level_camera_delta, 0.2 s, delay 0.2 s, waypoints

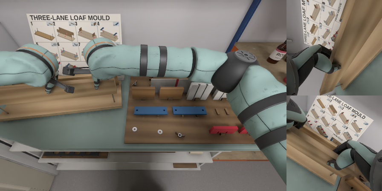R -168 332 339, -32 95 -4, -13 -1 99, 14, tips 13 24 104, 18 50 105, 4 50 105. L -330 332 315, -49 87 -8, 17 0 -99, 14, tips 12 -26 104, 19 -52 105, 3 -53 104. Base. Head 0 40. Camera 468, 0 76 65, 100 0 0

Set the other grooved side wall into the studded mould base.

R500545500501500500486t506536481i498475487m501488494 L500545500501499500486t503465481i498522489m501515492 B500500500 E500500
